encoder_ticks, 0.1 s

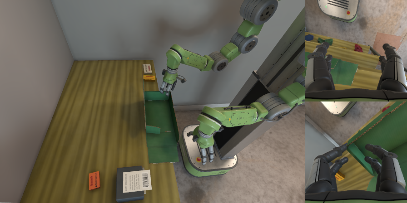R joints -13 -9 46 78 116 153 78, 467 -106 892, 1 0 -100, 63 78 0, 44, tips 18 -30 146, 18 30 146, -18 31 147, -18 -30 146. L joints 10 -38 77 64 55 -144 -32, 375 257 867, -14 0 -99, -20 98 3, 126, tips 18 74 147, 18 -74 146, -18 -74 147, -18 74 146. Torso joints 739. Base. Camera 679 528 1546, -13 -64 -76, -99 12 7
1895,1942,2576,2936,3364,3785,2938,44,18,-30,146,18,30,146,-18,31,147,-18,-30,146,2166,1614,2921,2779,2677,415,1679,126,18,74,147,18,-74,146,-18,-74,147,-18,74,146,739,0,0,2048

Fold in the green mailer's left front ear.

1876,1993,2563,2879,3398,3745,2832,44,19,-30,146,18,30,147,-18,30,147,-18,-30,146,2166,1615,2920,2778,2676,416,1679,126,18,74,147,18,-74,147,-18,-74,147,-18,74,147,739,0,0,2048
